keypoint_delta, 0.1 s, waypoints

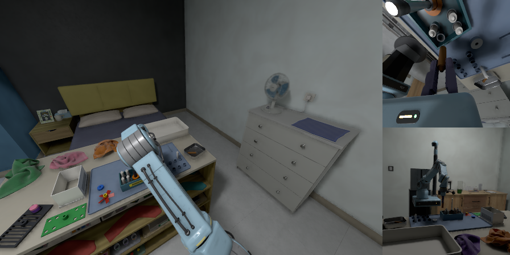R -278 572 591, 0 100 0, -15 0 99, 15. Base. Camera 729, 0 50 86, 100 0 0

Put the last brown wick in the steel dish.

R514489514500500506501500495 B500500500
